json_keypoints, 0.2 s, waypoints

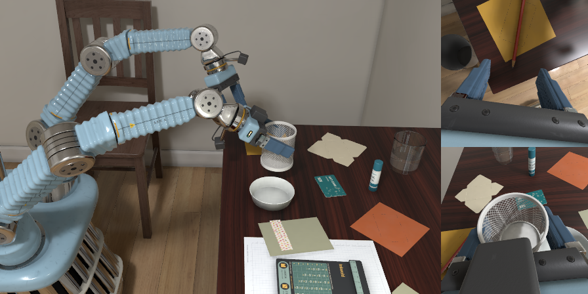R 785 -113 113, 86 10 -50, 12 -99 0, 82. L 665 115 75, 40 -25 -88, -52 -85 1, 73. Camera 655 -1083 717, -2 84 -54, 100 3 1
{"right": {"points": [682.3, -125.1, 173.1, 779.1, -61.9, 112.9, 791.5, -163.1, 113.0]}, "left": {"points": [616.8, 144.9, 181.0, 640.3, 75.1, 75.5, 689.0, 154.4, 74.9]}}

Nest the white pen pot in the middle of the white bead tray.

{"right": {"points": [672.0, -176.1, 170.7, 771.4, -121.2, 110.4, 779.4, -213.1, 110.5]}, "left": {"points": [590.4, 160.8, 198.9, 608.4, 82.5, 93.2, 667.7, 179.4, 92.5]}}
